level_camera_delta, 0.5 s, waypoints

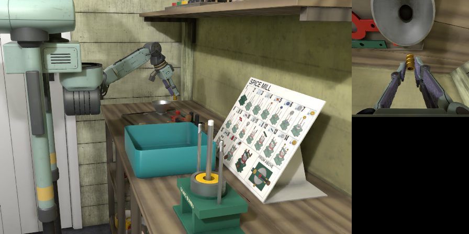R -2 333 1767, 44 87 22, -45 0 89, 20. Base. Camera 448, 0 25 97, 100 -1 0

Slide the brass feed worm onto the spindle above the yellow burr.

R513444333500507500489 B500500500
